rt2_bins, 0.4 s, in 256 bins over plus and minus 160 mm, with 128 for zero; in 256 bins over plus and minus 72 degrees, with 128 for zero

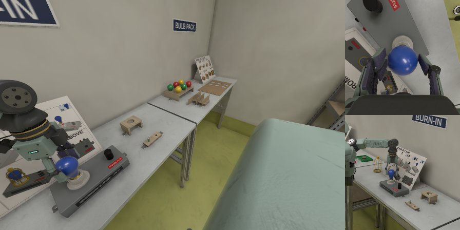R 614 11 137, 0 0 -100, -90 44 0, 69. Base. Camera 216 -65 484, 56 -61 -57, -73 -68 0

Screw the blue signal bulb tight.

0 128 128 128 128 128 142 140 128 128 128
